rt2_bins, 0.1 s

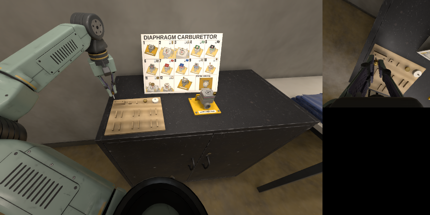R 679 220 96, 0 0 -100, 52 -86 0, 10. Camera 237 -1 423, 71 -1 -71, -2 -100 0

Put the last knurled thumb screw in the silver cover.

0 128 126 132 128 128 159 239
